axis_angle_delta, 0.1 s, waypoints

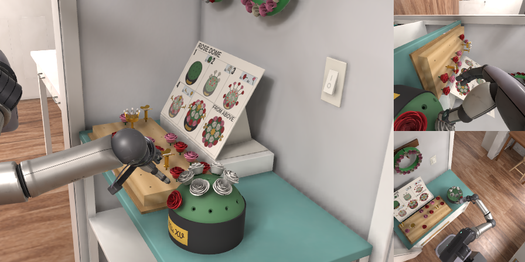R 391 -355 1003, 66 7 -75, 2 99 11, 62, tips 12 1 104, 20 76 105, 5 76 105, -8 34 55. Base. Camera 34 -1230 1503, 42 82 -39, 89 -45 3

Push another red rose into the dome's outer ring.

position: 5.2 8.6 0.7; rotation: 0.06 0.97 -0.23 12.3; gripper: 6.2; thumb: 0.0 0.0 0.0; index: 0.0 0.0 0.0; middle: 0.0 0.0 0.0; ring: 0.0 0.0 0.1
base: 0.0 0.1 0.0
